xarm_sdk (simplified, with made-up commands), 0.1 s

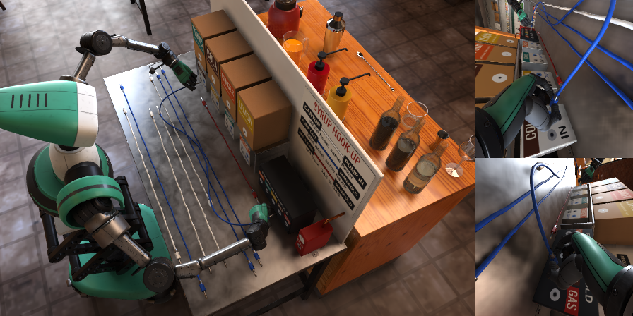R 611 -375 845, 62 3 -78, -1 100 3, 3, tips 18 34 107, 20 59 108, 6 46 61, -10 44 55, -22 42 50. L 612 388 853, 60 -5 -80, 3 100 -4, 3, tips 18 -34 107, 19 -59 107, 6 -45 61, -10 -43 55, -23 -42 50. Base. Camera 249 -898 2192, 23 51 -83, 91 -42 0
right.set_servo_cartesian([610.6, -375.5, 845.0, 177.7, 38.4, 179.4])
right.set_gripper_position(24)
right.move_thumb(18.5, 34.5, 106.9)
right.move_index(20.3, 58.5, 107.8)
right.move_middle(6.2, 45.7, 61.5)
right.move_ring(-10.3, 43.9, 54.9)
right.move_little(-22.3, 42.2, 49.8)
left.set_servo_cartesian([611.8, 388.5, 853.3, -176.9, 36.6, -179.7])
left.set_gripper_position(25)
left.move_thumb(17.8, -34.3, 106.9)
left.move_index(19.4, -58.7, 107.3)
left.move_middle(6.4, -45.5, 61.4)
left.move_ring(-9.9, -43.5, 54.8)
left.move_little(-22.5, -42.3, 49.9)
base.move(0.0, 0.0, 0.0)

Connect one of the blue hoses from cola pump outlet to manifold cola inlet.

right.set_gripper_position(0)
right.move_thumb(19.5, 45.4, 102.0)
right.move_index(20.8, 48.6, 101.8)
right.move_middle(6.3, 45.6, 62.5)
right.move_ring(-10.3, 43.5, 55.0)
right.move_little(-21.9, 42.2, 49.8)
left.set_servo_cartesian([611.8, 388.5, 853.2, -176.9, 36.6, -179.7])
left.set_gripper_position(0)
left.move_thumb(18.9, -45.3, 101.0)
left.move_index(20.7, -48.7, 101.3)
left.move_middle(6.4, -45.5, 62.5)
left.move_ring(-10.0, -43.3, 54.7)
left.move_little(-22.4, -42.3, 49.9)
